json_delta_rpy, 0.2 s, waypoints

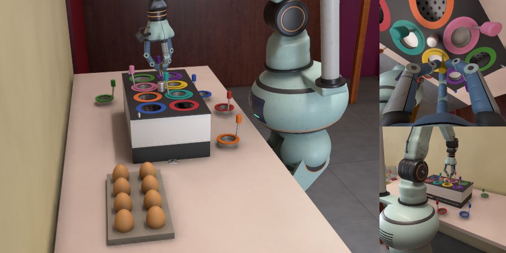R 389 6 210, -6 2 -100, 23 -97 -3, 11, tips 0 -13 146, 11 7 146, -12 7 146. Base. Camera 584 1468 655, -17 -90 -41, -98 19 -1

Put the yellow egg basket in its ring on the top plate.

{"arm": {"position": {"x": -0.1, "y": 0.0, "z": 2.0}, "rotation": {"roll": 0.0, "pitch": 0.1, "yaw": 0.0}, "grip": 0.09, "thumb": {"thumb_x": 0.0, "thumb_y": -2.2, "thumb_z": 0.1}, "index": {"index_x": 2.1, "index_y": 1.0, "index_z": 0.1}, "middle": {"middle_x": -2.1, "middle_y": 1.1, "middle_z": 0.1}}, "base": {"forward": -0.5, "left": -0.3, "turn_left": 0.0}}
